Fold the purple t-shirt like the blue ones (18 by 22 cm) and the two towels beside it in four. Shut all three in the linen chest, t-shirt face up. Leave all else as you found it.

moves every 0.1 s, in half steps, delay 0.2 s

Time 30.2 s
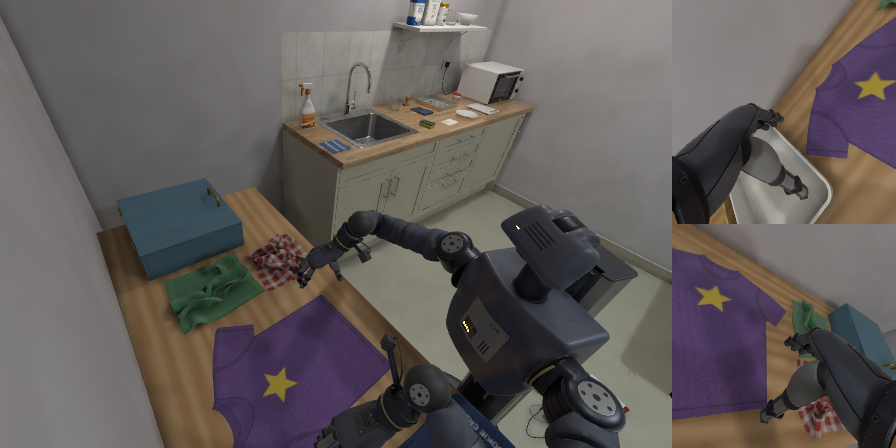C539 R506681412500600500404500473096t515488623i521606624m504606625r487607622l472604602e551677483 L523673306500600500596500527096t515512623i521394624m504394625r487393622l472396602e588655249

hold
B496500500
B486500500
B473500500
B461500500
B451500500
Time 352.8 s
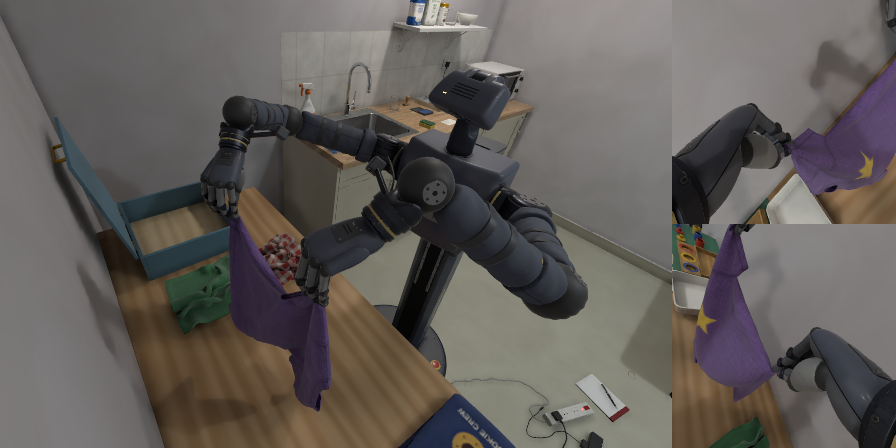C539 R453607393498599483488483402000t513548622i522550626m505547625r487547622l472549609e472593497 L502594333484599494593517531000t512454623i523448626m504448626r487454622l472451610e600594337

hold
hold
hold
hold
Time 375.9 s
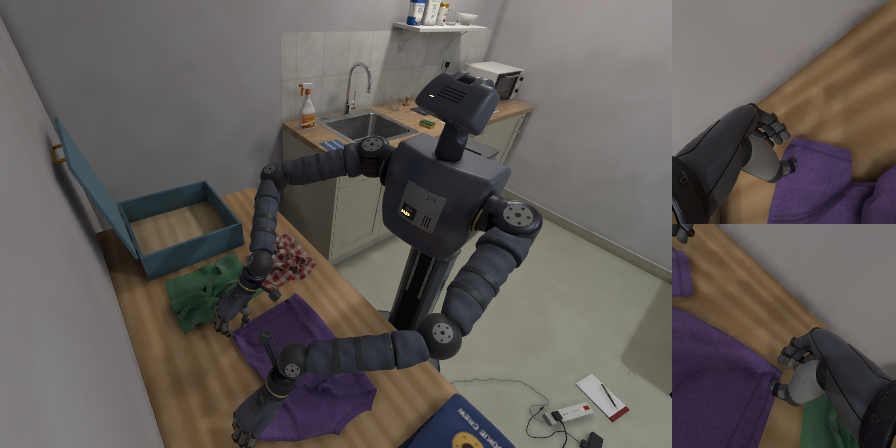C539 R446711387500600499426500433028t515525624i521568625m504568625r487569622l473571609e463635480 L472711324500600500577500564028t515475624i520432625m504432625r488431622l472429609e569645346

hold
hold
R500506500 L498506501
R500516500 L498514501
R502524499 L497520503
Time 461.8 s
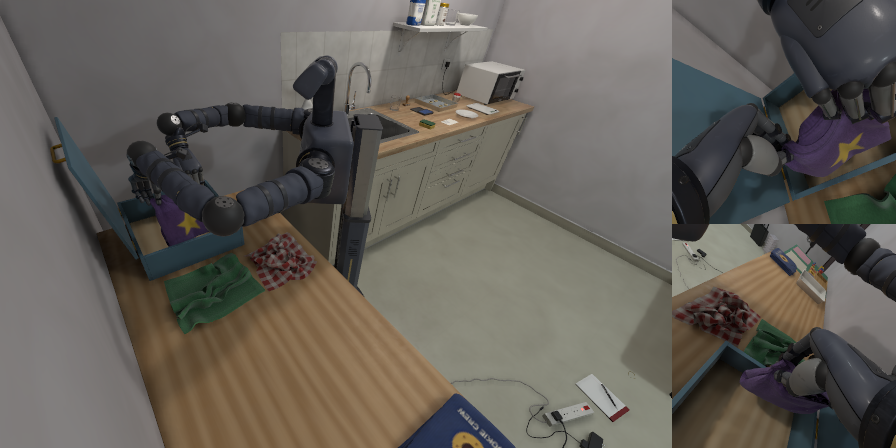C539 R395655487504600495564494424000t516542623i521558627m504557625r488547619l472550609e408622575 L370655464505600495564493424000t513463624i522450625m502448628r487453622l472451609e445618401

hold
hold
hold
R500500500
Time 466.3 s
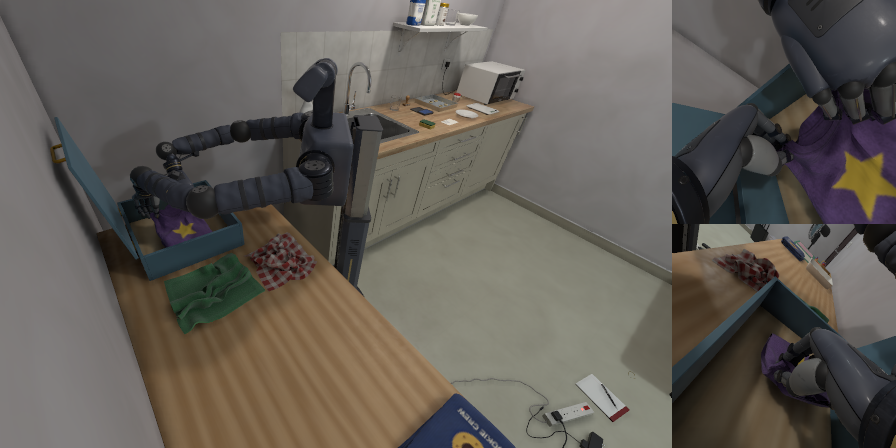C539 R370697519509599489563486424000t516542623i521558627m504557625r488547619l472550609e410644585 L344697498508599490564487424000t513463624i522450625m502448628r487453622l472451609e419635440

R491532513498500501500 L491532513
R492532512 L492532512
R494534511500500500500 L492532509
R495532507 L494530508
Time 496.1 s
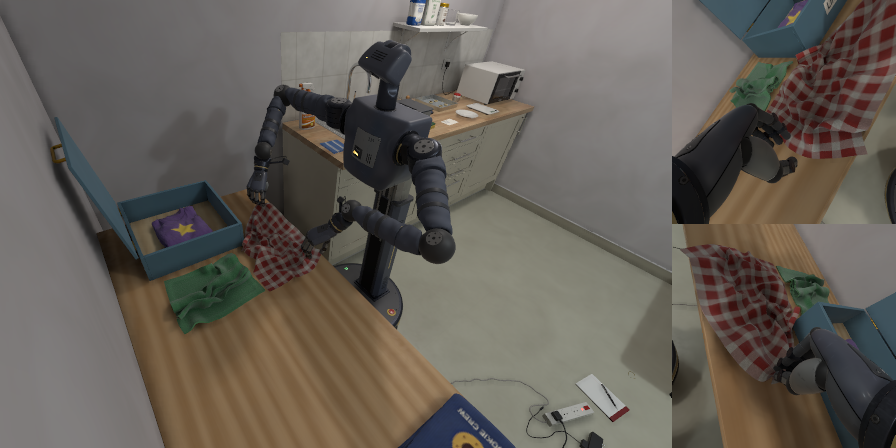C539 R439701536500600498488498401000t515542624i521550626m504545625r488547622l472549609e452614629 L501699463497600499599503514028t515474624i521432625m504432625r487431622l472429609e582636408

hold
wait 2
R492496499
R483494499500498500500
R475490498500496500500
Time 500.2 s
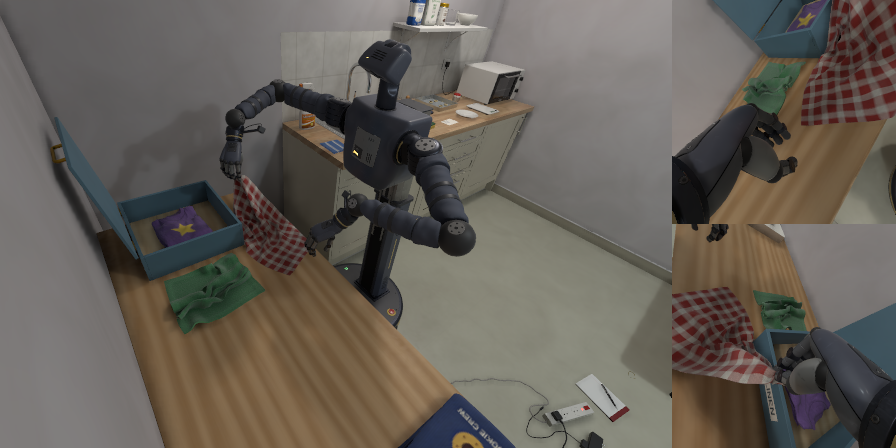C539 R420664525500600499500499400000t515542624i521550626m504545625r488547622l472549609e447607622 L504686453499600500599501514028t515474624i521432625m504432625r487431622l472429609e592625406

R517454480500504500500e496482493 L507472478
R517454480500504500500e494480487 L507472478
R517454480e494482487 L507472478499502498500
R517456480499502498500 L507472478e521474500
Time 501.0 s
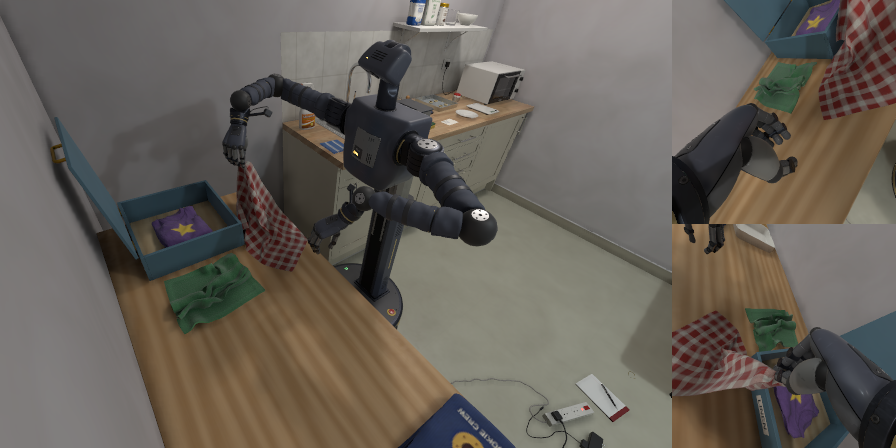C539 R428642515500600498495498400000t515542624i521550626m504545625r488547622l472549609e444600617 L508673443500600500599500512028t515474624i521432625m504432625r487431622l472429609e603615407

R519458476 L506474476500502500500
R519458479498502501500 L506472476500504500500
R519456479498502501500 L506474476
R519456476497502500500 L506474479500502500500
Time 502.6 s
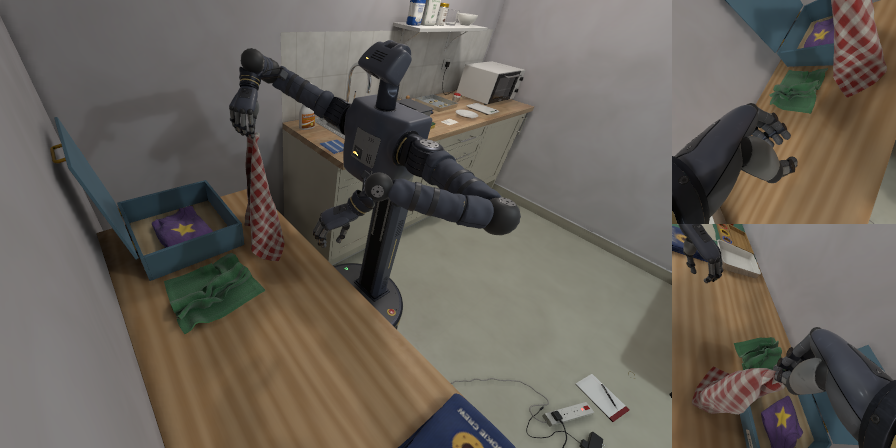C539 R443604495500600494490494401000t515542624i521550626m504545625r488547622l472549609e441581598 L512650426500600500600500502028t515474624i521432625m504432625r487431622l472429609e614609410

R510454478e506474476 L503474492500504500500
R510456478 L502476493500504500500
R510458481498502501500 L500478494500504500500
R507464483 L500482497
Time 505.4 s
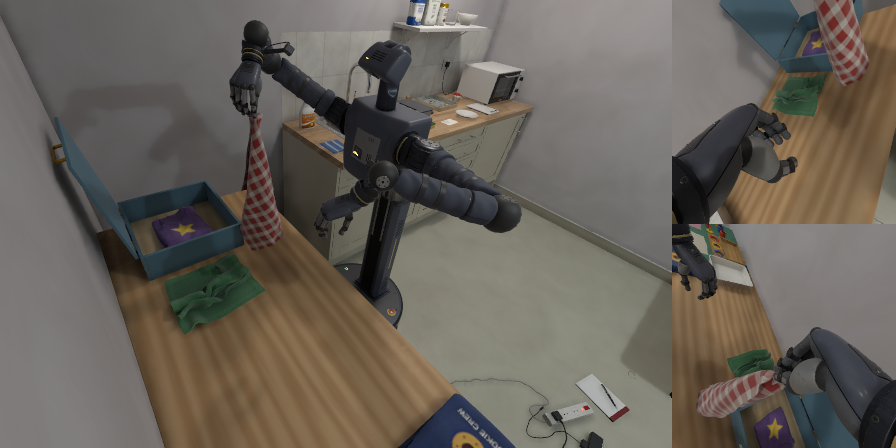C539 R447585486499600491488491401000t515542624i521550626m504545625r488547622l472549609e443570587 L513640423500600501600500497028t515474624i521432625m504432625r487431622l472429609e614607410

hold
hold
hold
hold
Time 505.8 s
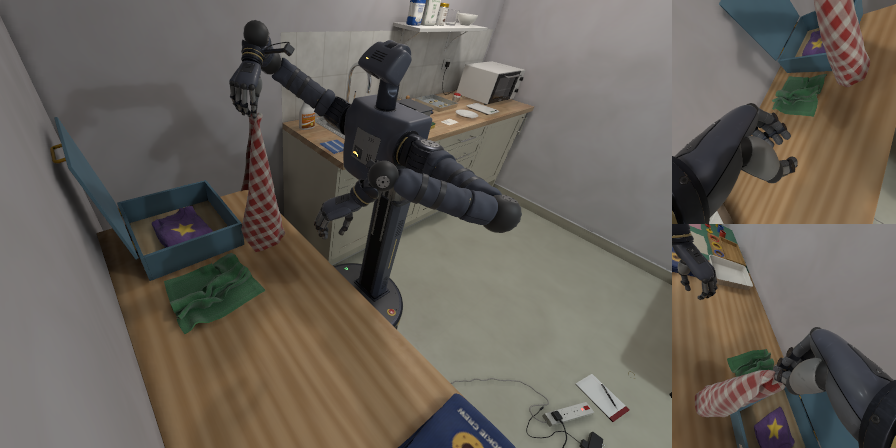C539 R447585486499600491488491401000t515542624i521550626m504545625r488547622l472549609e443570587 L513640423500600501600500497028t515474624i521432625m504432625r487431622l472429609e614607410

hold
hold
hold
hold
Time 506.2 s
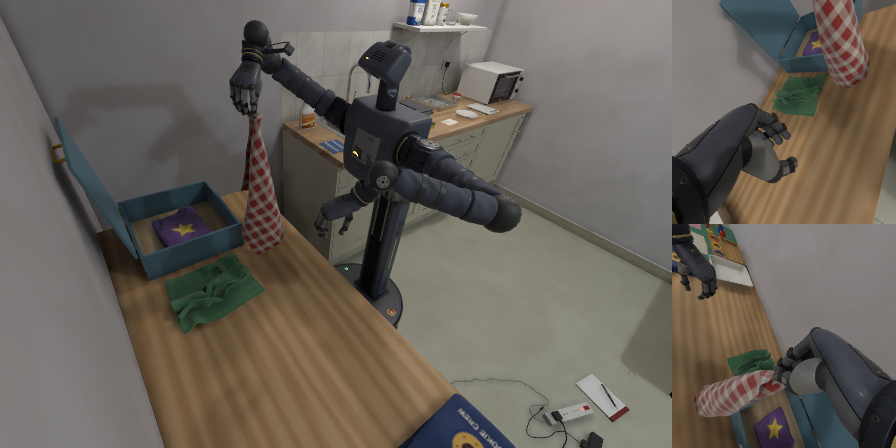C539 R447585486499600491488491401000t515542624i521550626m504545625r488547622l472549609e443570587 L513640423500600501600500497028t515474624i521432625m504432625r487431622l472429609e614607410

hold
hold
hold
hold
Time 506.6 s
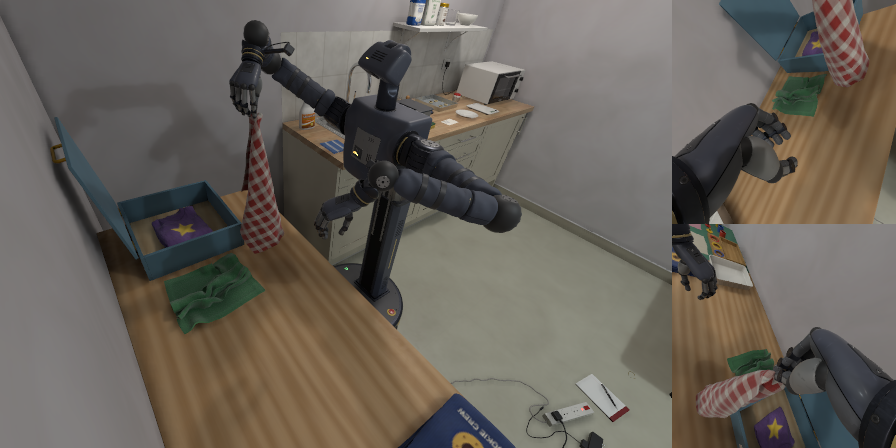C539 R447585486499600491488491401000t515542624i521550626m504545625r488547622l472549609e443570587 L513640423500600501600500497028t515474624i521432625m504432625r487431622l472429609e614607410

hold
hold
hold
hold
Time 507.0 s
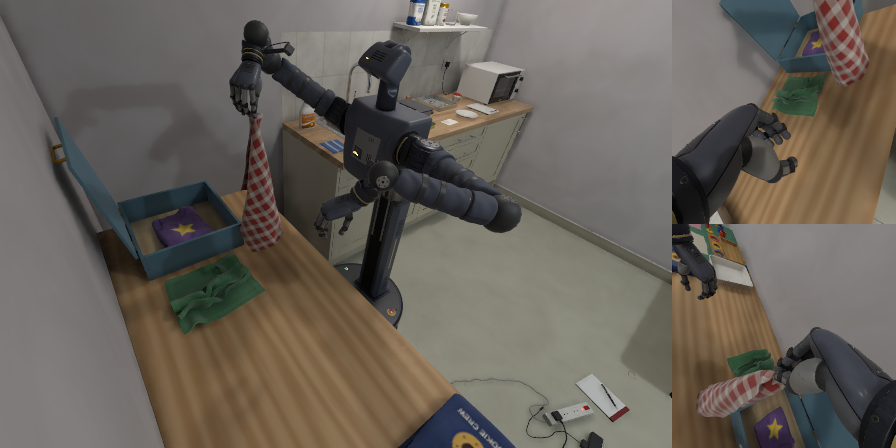C539 R447585486499600491488491401000t515542624i521550626m504545625r488547622l472549609e443570587 L513640423500600501600500497028t515474624i521432625m504432625r487431622l472429609e614607410

hold
hold
hold
hold
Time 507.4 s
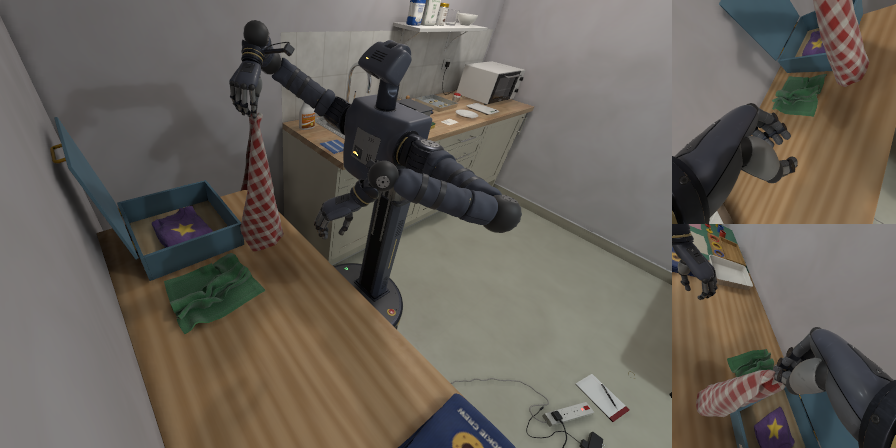C539 R447585486499600491488491401000t515542624i521550626m504545625r488547622l472549609e443570587 L513640423500600501600500497028t515474624i521432625m504432625r487431622l472429609e614607410

hold
hold
hold
hold
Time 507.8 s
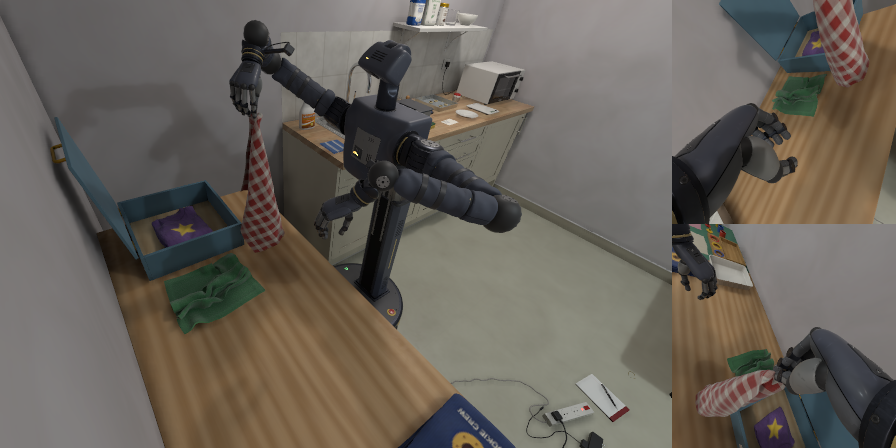C539 R447585486499600491488491401000t515542624i521550626m504545625r488547622l472549609e443570587 L513640423500600501600500497028t515474624i521432625m504432625r487431622l472429609e614607410

hold
hold
hold
B500500503
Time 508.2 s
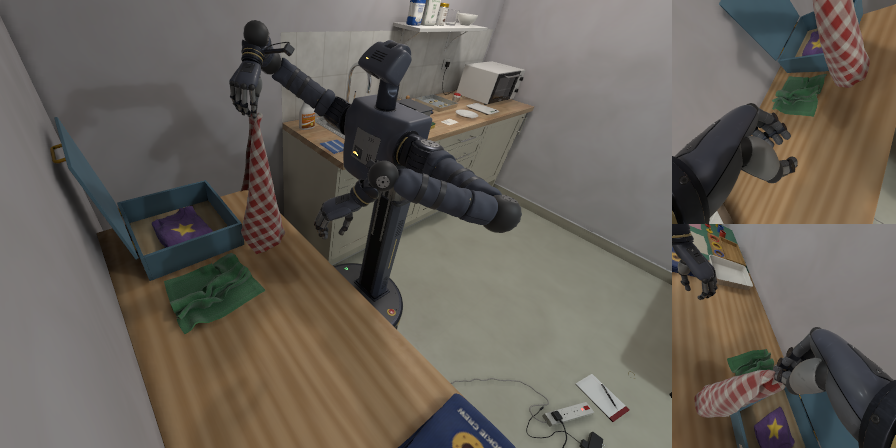C539 R447585486499600491488491401000t515542624i521550626m504545625r488547622l472549609e443570587 L513640423500600501600500497028t515474624i521432625m504432625r487431622l472429609e614607410

B502500513
B504500527
B506500540
L503500495 B508500551
R503500495 B509500561
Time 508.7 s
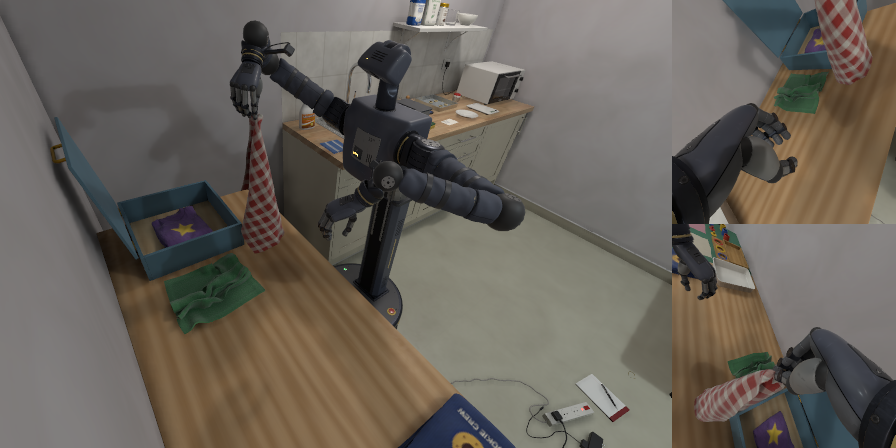C539 R449585481499600491492491401000t515542624i521550626m504545625r488547622l472549609e441570582 L517640421500600500600500501028t515474624i521432625m504432625r487431622l472429609e619607412

B510501568
L503500500 B511501571
R503500500500498500500 B511501571
B510501570
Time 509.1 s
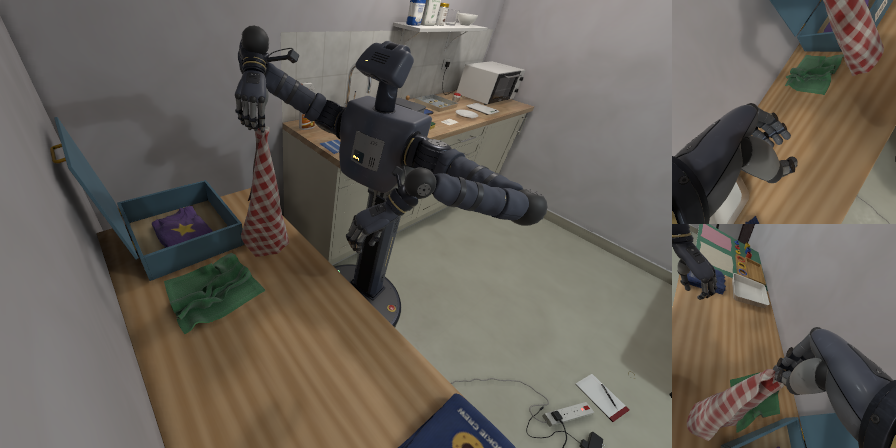C539 R459585458501600491510491401000t515542624i521550625m503545625r488547622l472549609e433570556 L537640411500600501598500519028t515474624i521432625m504432625r487431622l472429609e639607421

B510501567
B509501560
R500498503 B508501551
B506500540
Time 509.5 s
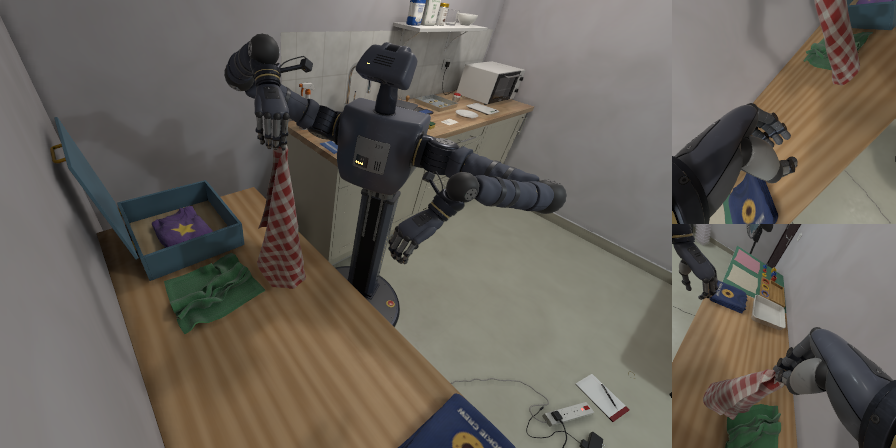C539 R479585432503600492534491406000t514543624i521549625m503546625r488547622l472549609e430570518 L565640405500600501591500542028t515474624i521432625m504432625r487431622l472429609e664607441

L497498503 B504500527
R495500504 B502500513
L494498502
hold
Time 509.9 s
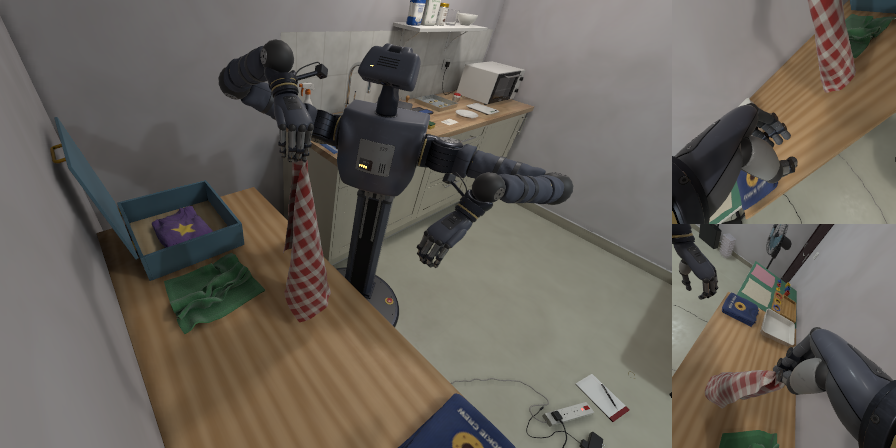C539 R489585422504600492543492410000t514543624i521549625m503546625r488547622l472549609e431570505 L578640404500600501586500551028t515474624i521432625m504432625r487431622l472429609e670607449

hold
hold
hold
hold
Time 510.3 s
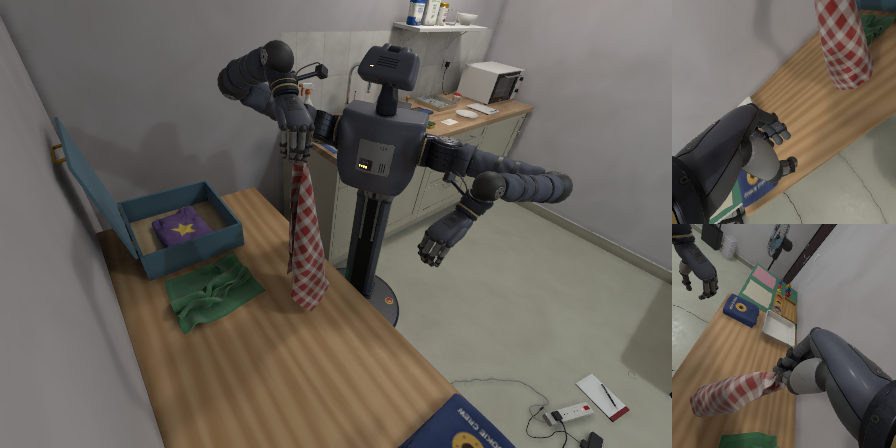C539 R489585422504600492544491411000t514543624i521549625m503546625r488547622l472549609e431570505 L578640405500600500586500552028t515474624i521432625m504432625r487431622l472429609e670607449

hold
hold
hold
hold
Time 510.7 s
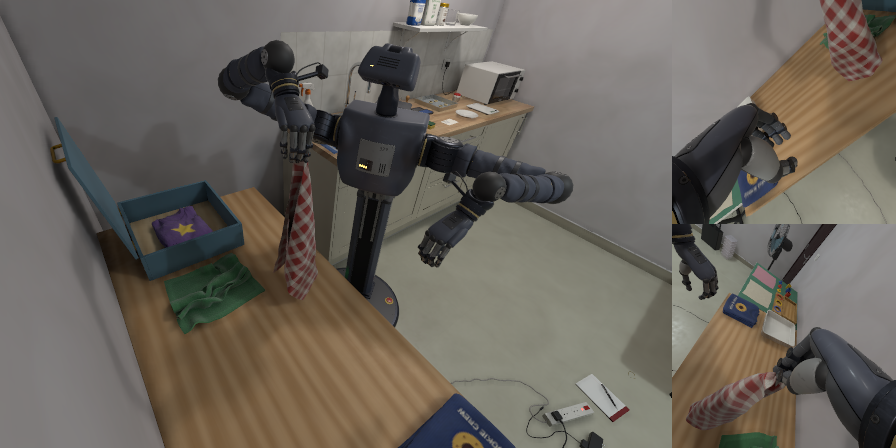C539 R489585422504600492544491411000t514543624i521549625m503546625r488547622l472549609e431570505 L578640405500600501586500552028t515474624i521432625m504432625r487431622l472429609e670607449

hold
hold
hold
hold
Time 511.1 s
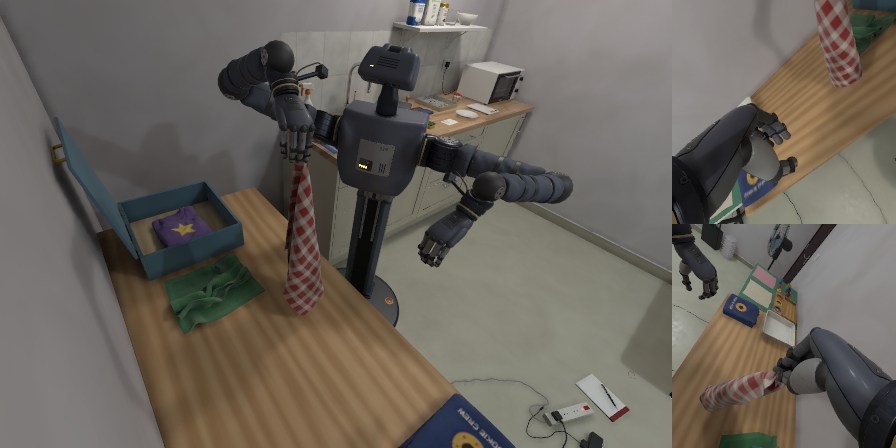C539 R489585422504600492544491411000t514543624i521549625m503546625r488547622l472549609e431570505 L578640405500600501586500552028t515474624i521432625m504432625r487431622l472429609e670607449

hold
hold
hold
hold
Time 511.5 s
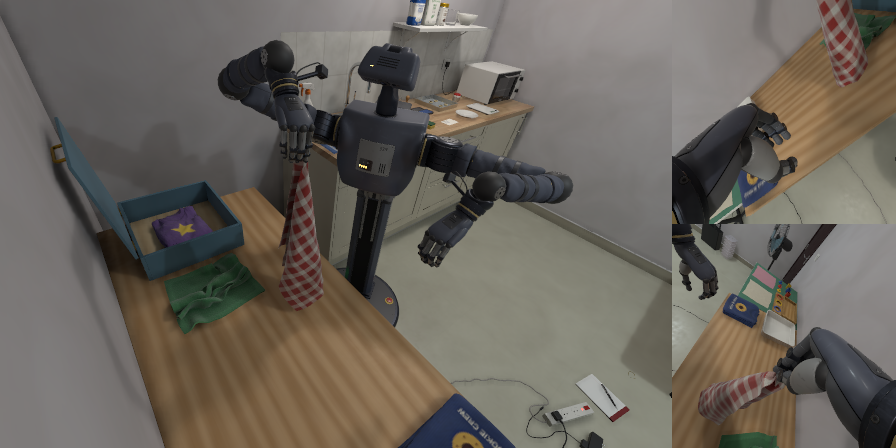C539 R489585422504600492544491411000t514543624i521549625m503546625r488547622l472549609e431570505 L578640405500600501586500552028t515474624i521432625m504432625r487431622l472429609e670607449

hold
hold
hold
hold
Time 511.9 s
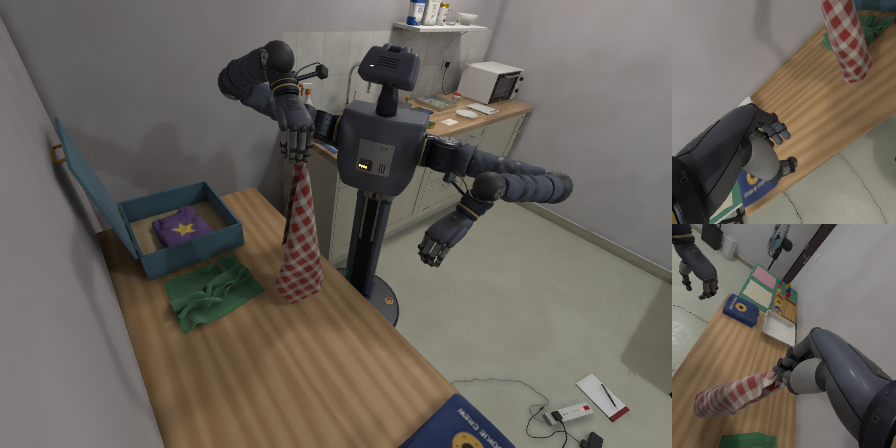C539 R489585422504600492544491411000t514543624i521549625m503546625r488547622l472549609e431570505 L578640405500600501586500552028t515474624i521432625m504432625r487431622l472429609e670607449

hold
hold
hold
hold
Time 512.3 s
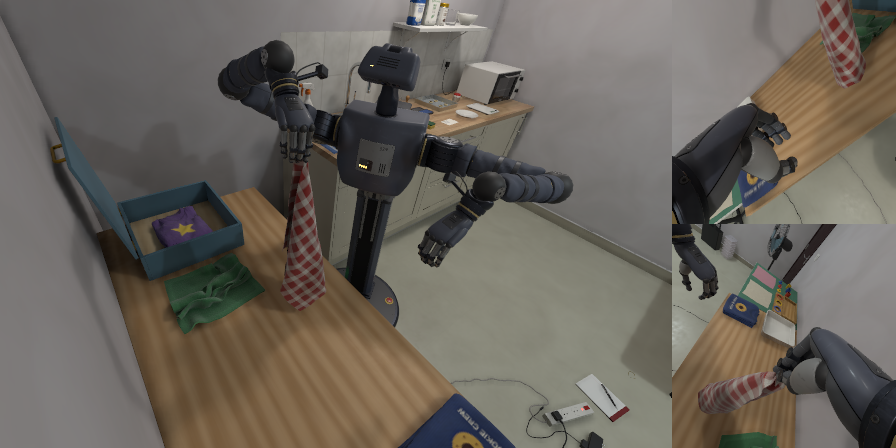C539 R489585422504600492544491411000t514543624i521549625m503546625r488547622l472549609e431570505 L578640405500600501586500552028t515474624i521432625m504432625r487431622l472429609e670607449

hold
hold
hold
hold
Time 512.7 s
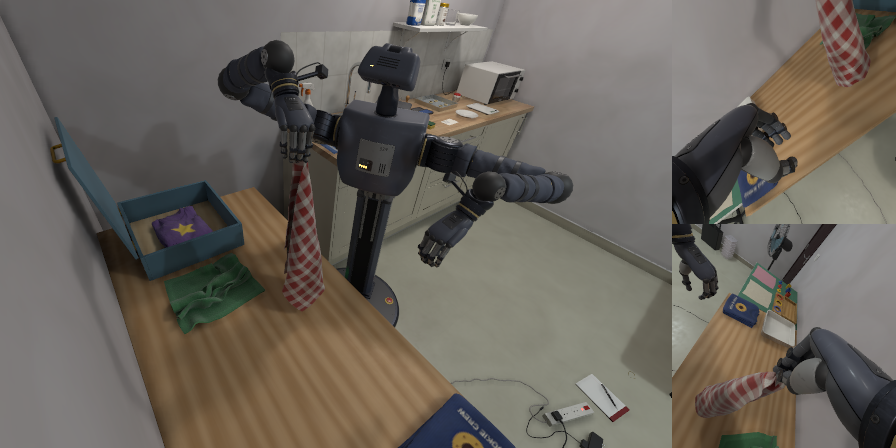C539 R489585422504600492544491411000t514543624i521549625m503546625r488547622l472549609e431570505 L578640405500600501586500552028t515474624i521432625m504432625r487431622l472429609e670607449

hold
hold
hold
hold
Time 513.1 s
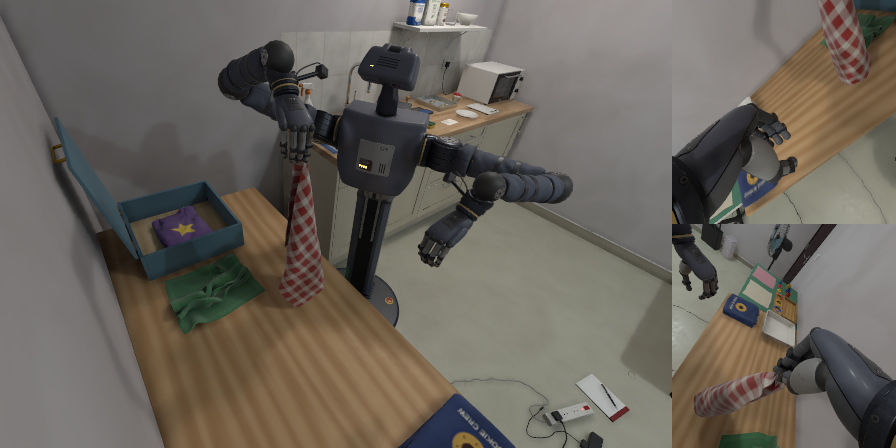C539 R489585422504600492544491411000t514543624i521549625m503546625r488547622l472549609e431570505 L578640405500600501586500552028t515474624i521432625m504432625r487431622l472429609e670607449

hold
hold
hold
hold
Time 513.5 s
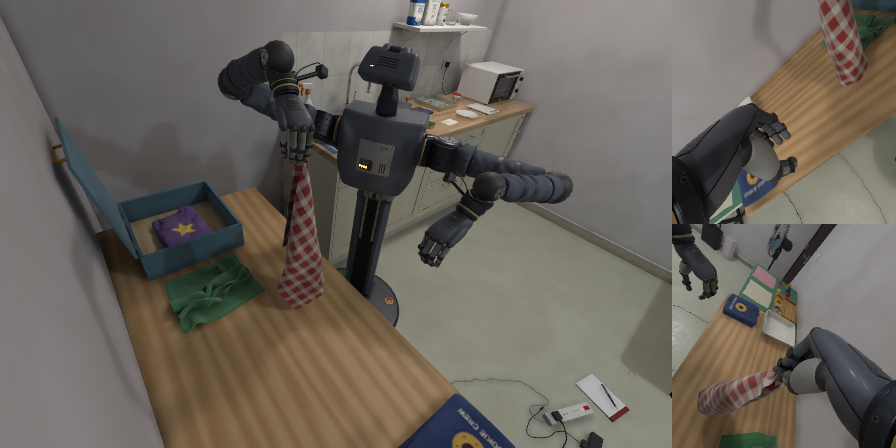C539 R489585422504600492544491411000t514543624i521549625m503546625r488547622l472549609e431570505 L578640405500600501586500552028t515474624i521432625m504432625r487431622l472429609e670607449

hold
hold
hold
hold
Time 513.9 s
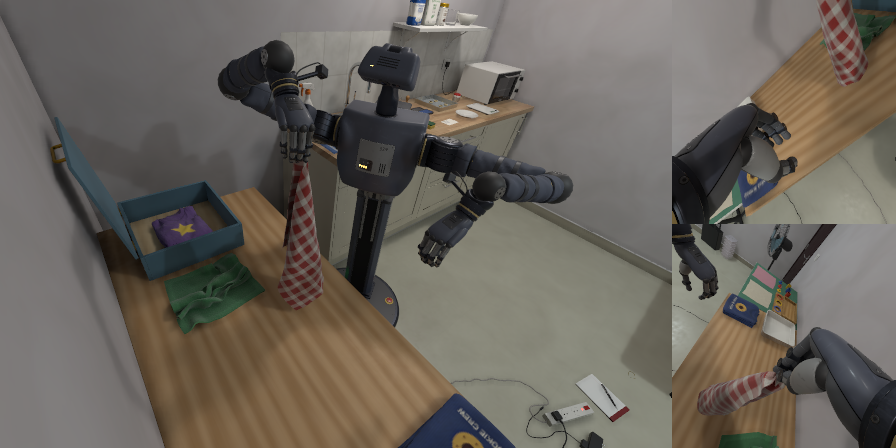C539 R489585422504600492544491411000t514543624i521549625m503546625r488547622l472549609e431570505 L578640405500600501586500552028t515474624i521432625m504432625r487431622l472429609e670607449

hold
hold
hold
hold
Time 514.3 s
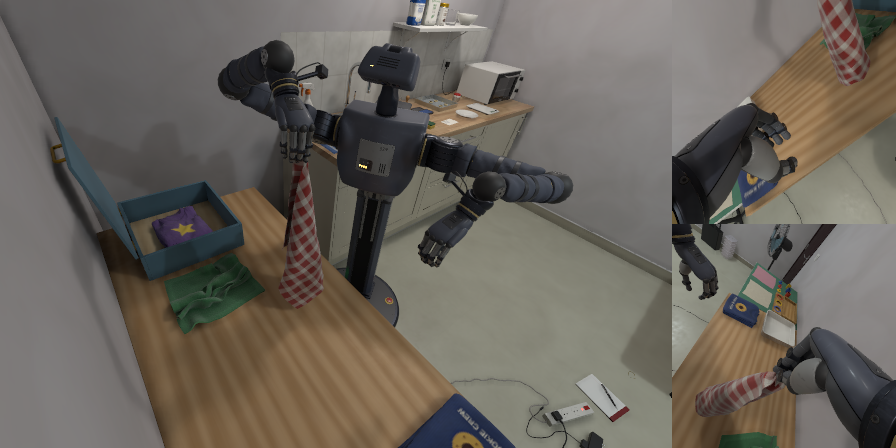C539 R489585422504600492544491411000t514543624i521549625m503546625r488547622l472549609e431570505 L578640405500600501586500552028t515474624i521432625m504432625r487431622l472429609e670607449

hold
hold
hold
hold
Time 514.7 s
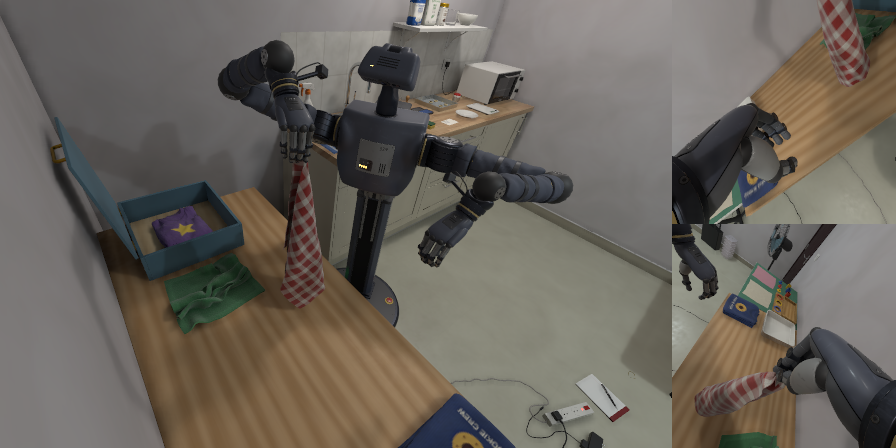C539 R489585422504600492544491411000t514543624i521549625m503546625r488547622l472549609e431570505 L578640405500600501586500552028t515474624i521432625m504432625r487431622l472429609e670607449

hold
hold
hold
hold
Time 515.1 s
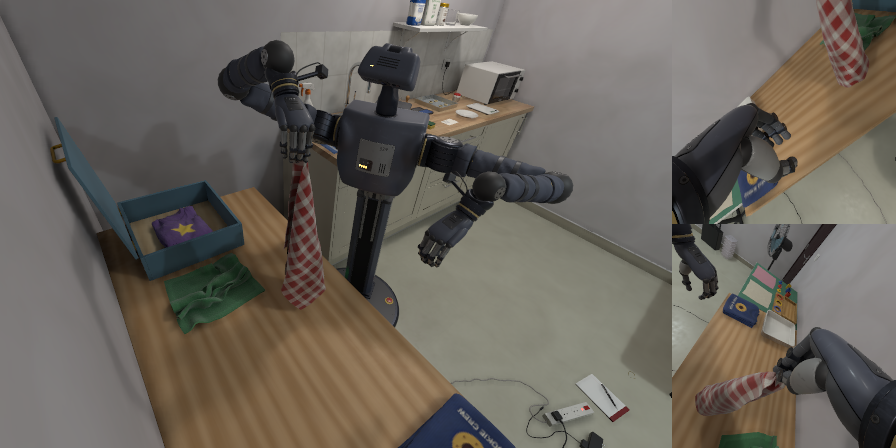C539 R489585422504600492544491411000t514543624i521549625m503546625r488547622l472549609e431570505 L578640405500600501586500552028t515474624i521432625m504432625r487431622l472429609e670607449

hold
hold
hold
hold
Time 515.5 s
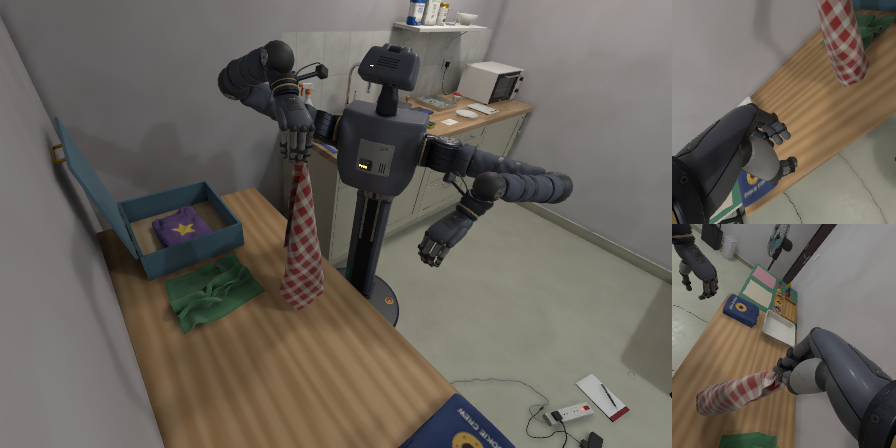C539 R489585422504600492544491411000t514543624i521549625m503546625r488547622l472549609e431570505 L578640405500600501586500552028t515474624i521432625m504432625r487431622l472429609e670607449

hold
hold
hold
hold
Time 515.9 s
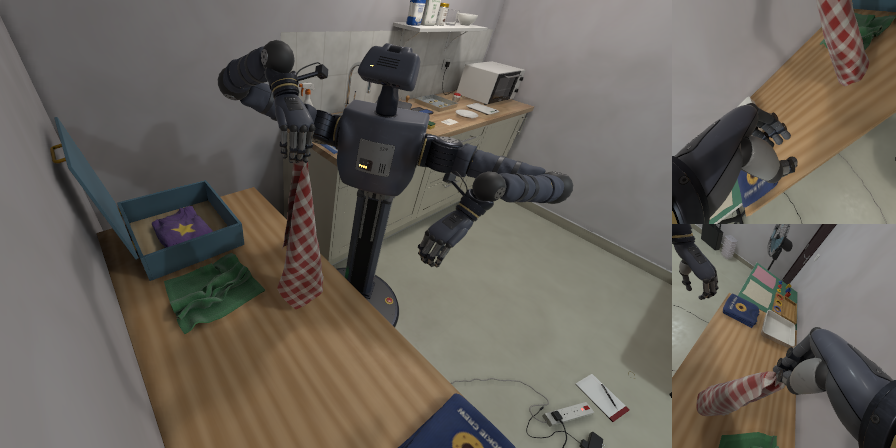C539 R489585422504600492544491411000t514543624i521549625m503546625r488547622l472549609e431570505 L578640405500600501586500552028t515474624i521432625m504432625r487431622l472429609e670607449

R501500502500496500500 L499498498501500502500t500505500i500495500m500495500r500495500l500495500
R503500503500492500500 L497498497t500507500i500493500m500493500r500493500l500493500
R505500503500488500500 L496498495504500502500
R505500503500484500500 L495498494505502503500
R505500503500482500500 L495496494505502503500
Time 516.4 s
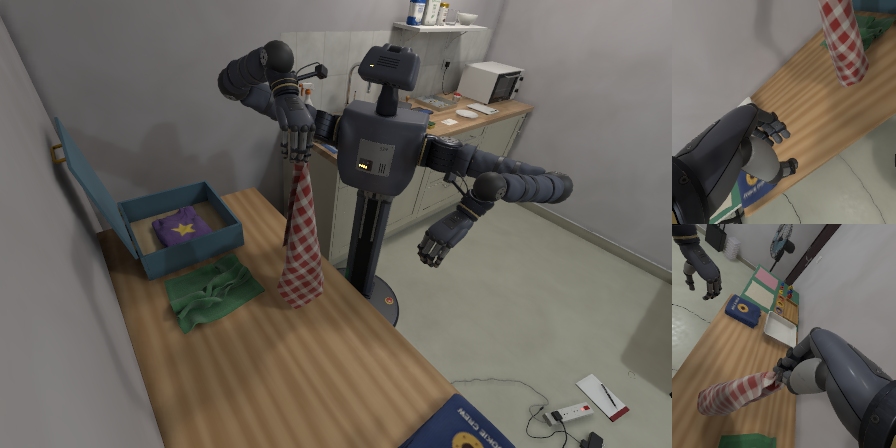C539 R490585422504600492546491412000t514543624i521549625m503546625r488547622l472549609e431571505 L578640404499600501586500552035t515478624i521428625m504428625r487427622l472425609e670607448

R507500502500482500500 L495496494505500503500
R507500502501482502500 L493498492505500503500
R507500505501482502500 L493498492505500503500
R507500505500482500500 L492498494505502503500
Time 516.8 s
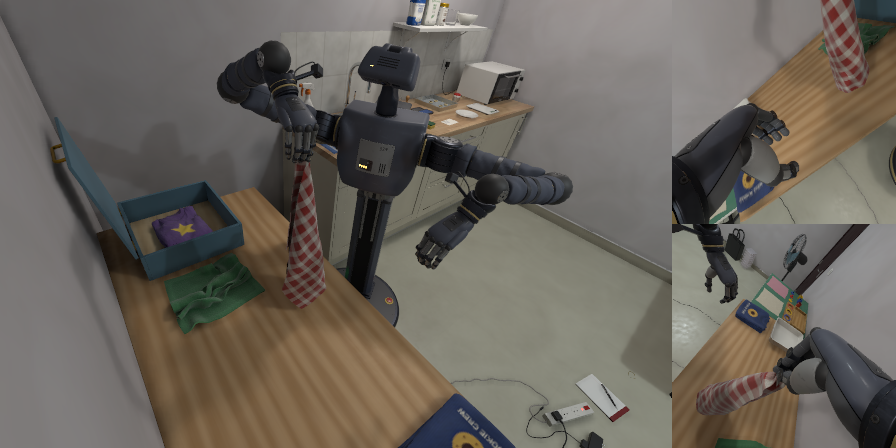C539 R491585423505600493557492418000t514544624i522549625m503546625r488547622l472549609e430573503 L576639403497600505586500551041t515481624i521425625m504425625r487424622l472423609e669607447

R505500503500482500500t508539475 L492498494505502503500
R505500503500482500500 L491498492505500503500
R505502503501482502500 L492496491505500503500
R505502503503482500500 L492496491505500503500
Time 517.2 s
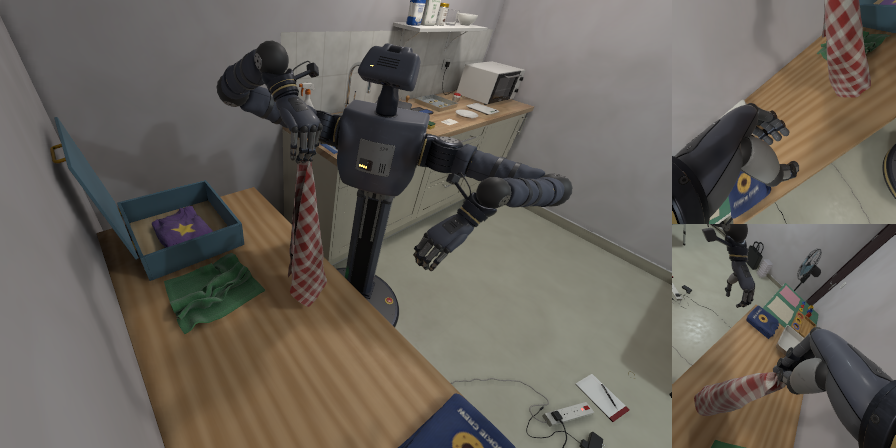C539 R492585424505600494568492427000t513544623i522549625m503547625r488547622l472549609e431574500 L575639402494599510587500550041t515481624i521425625m504425625r487424622l472423609e667607445

R505500503502482499500e503500492 L491498492505500503500
R505500503500482500500 L489498491505502503500
R505500503500482500500 L489498491505502503500
R505502503501482502500 L491498492505500503500
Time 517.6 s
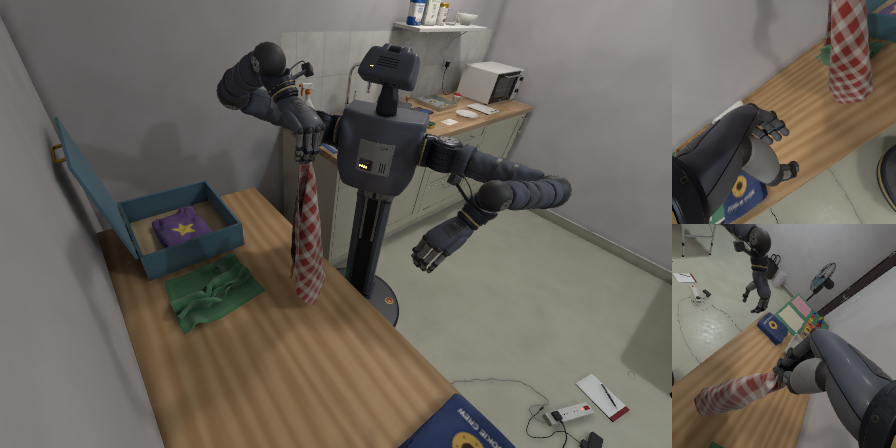C539 R494586424505600496577493437000t513544623i521548625m503547625r488547622l472549609e431575498 L573638400492599514587500550041t515481624i521425625m504425625r487424622l472423609e665607443

R505502503501482502500 L491500489505500503500
R505502503500482500500 L489500491505500503500
R504500502500482500500 L488500492505500503500
R504500502501482502500 L488498492505502503500
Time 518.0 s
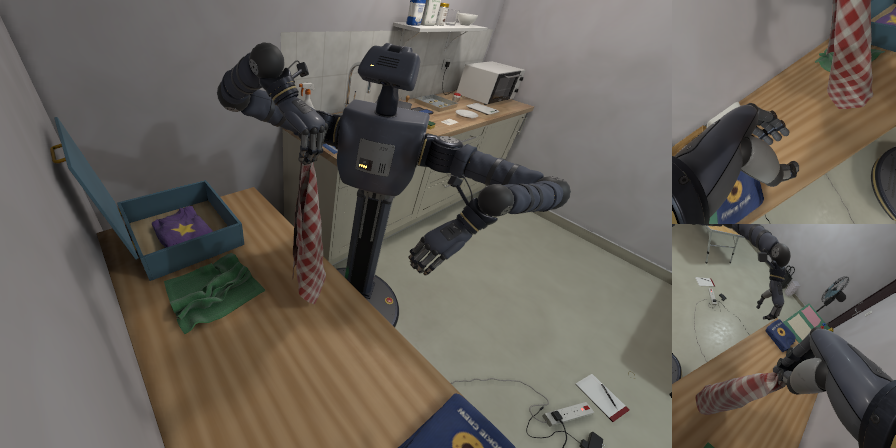C539 R495586425505600497586494449000t513544623i521548625m503547625r488547622l472549609e433577494 L570638397489598519587500549041t515481624i521425625m504425625r487424622l472423609e663607440

R504502502501482502500 L489498491505502503500
R505502503501482502500 L488500489505502503500
R505500503500482500500 L488500489507500505500
R505500503501482502500 L487500491507500505500
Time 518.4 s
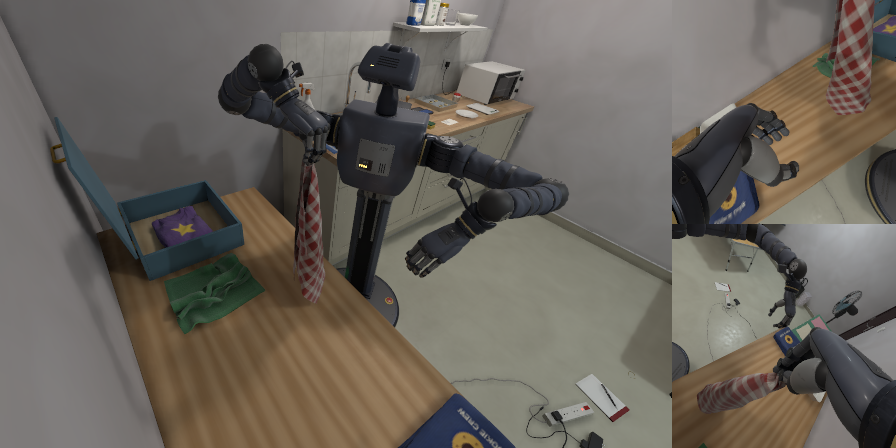C539 R496586426505600498592495462000t513544623i521548625m503547625r488547622l472549609e434578491 L567637396487596524588500548041t515481624i521425625m504425625r487424622l472423609e660608437

R504500502501482502500 L485500489505502503500
R505502503500482503500 L484500488507502502500
R504502502500482503500e509496492 L484502488508502503500
R504502502500482500500 L484502488507502505500
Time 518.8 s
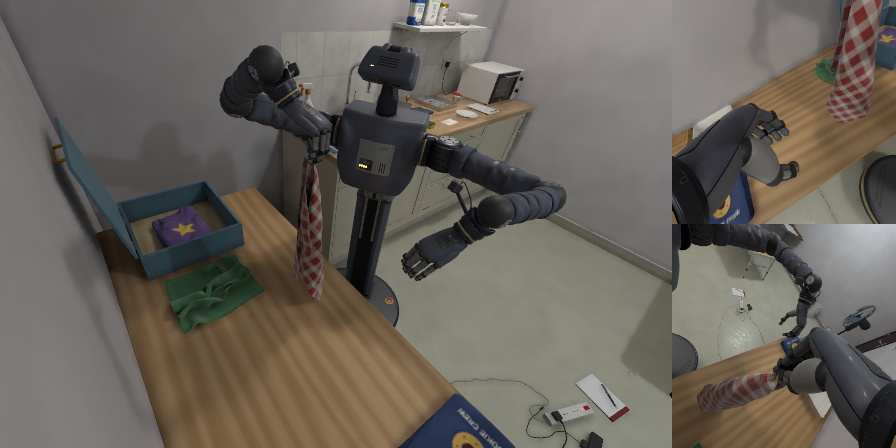C539 R497586426504600499596496473000t513545623i522549625m503547625r488547622l472549609e436578488 L565637393485595528588500548041t515481624i521425625m504425625r487424622l472423609e657608435

R505500503500482500500 L482500489507502505500
R505502503500482503500 L482500489505500503500
R504502502500482503500 L481500490505500503500
R504502502501482502500 L482500489508502503500
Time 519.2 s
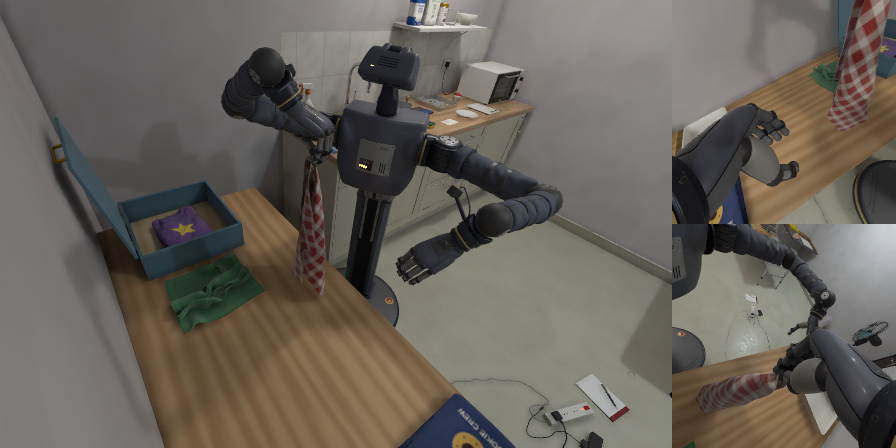C539 R498587427503600499599497486000t513545623i522549625m503547625r488547622l472549609e438578486 L561638391483593534589500546041t515481624i521425625m504425625r487424622l472423609e653609431

R503502503501482502500 L481500487508502503500
R501504502501482502500 L481500487507502505500
R501504502501482502500 L481500490505502503500
R501504502500482503500 L481500490505502503500e480498486
